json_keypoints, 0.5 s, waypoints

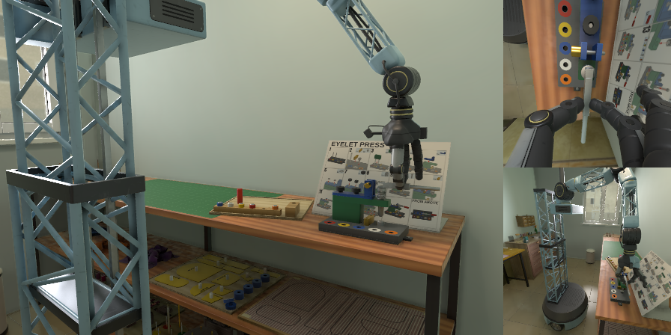R 637 -415 166, 9 0 -100, 99 9 9, 5, tips 0 -16 175, 30 94 177, 0 13 177, -30 94 176. Base. Camera -396 -733 332, 76 64 -12, 65 -76 -1
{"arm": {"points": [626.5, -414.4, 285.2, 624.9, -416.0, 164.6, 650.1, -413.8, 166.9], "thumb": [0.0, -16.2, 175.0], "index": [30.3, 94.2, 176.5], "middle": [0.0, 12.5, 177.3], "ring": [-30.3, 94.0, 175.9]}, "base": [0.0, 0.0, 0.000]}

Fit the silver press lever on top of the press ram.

{"arm": {"points": [625.9, -404.1, 285.3, 627.0, -405.5, 164.9, 646.8, -403.8, 166.7], "thumb": [0.0, 6.1, 163.9], "index": [30.3, 94.1, 176.6], "middle": [0.0, -18.9, 159.2], "ring": [-30.3, 94.1, 175.8]}, "base": [-0.1, 0.0, 0.000]}
